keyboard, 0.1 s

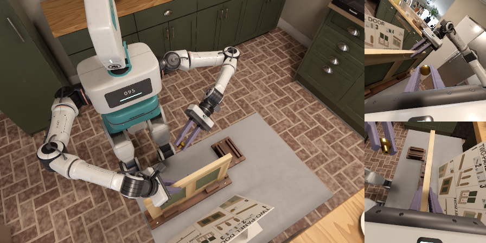R -40 912 302, 48 84 27, 49 0 -87, 19. L -23 849 454, -57 25 -78, -64 -74 23, 30. Base. Camera 1171, -2 83 56, 100 2 0

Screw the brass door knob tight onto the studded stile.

R> x19 L> d6 r2 s5 k1 q2 j3 x30
